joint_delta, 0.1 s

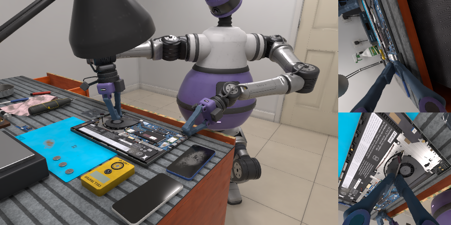R joints 71 83 -63 99 96 -93 -52, 427 -493 805, 5 13 -99, -93 37 0, 1. L joints 77 -5 -94 77 27 -29 147, 524 -267 784, 47 -79 -39, -20 33 -92, 0. Torso joints 40. Camera 1191 -418 1126, -92 13 -38, 13 99 1

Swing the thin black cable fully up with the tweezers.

R500500500500500500500499 L499499497496501501499500
